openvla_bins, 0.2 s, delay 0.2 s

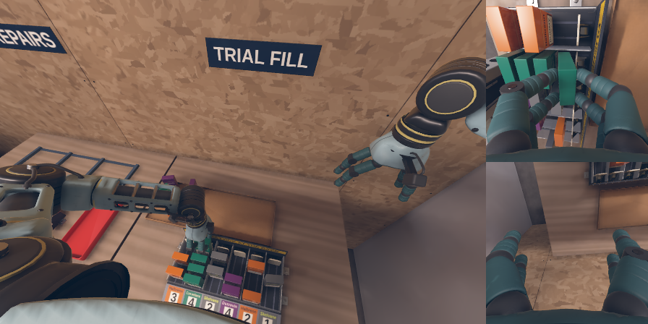R 288 46 414, 0 66 75, -95 -22 20, 112, tips 19 -66 131, 19 66 131, -19 66 131, -19 -66 131. L -139 268 621, -3 74 67, 21 -65 73, 18, tips 19 17 130, 19 -17 130, -19 -16 130, -19 17 130. Base. Head 17 49. Camera 785, 0 -66 -75

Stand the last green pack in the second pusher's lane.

128 128 128 128 128 128 255 128 128 128 128 128 128 128 128 128 128 128 128 128 130 131 128 128 129 7 128 130 128 128 125 130 128 124 130 128 132 130 128 128 128 128 128
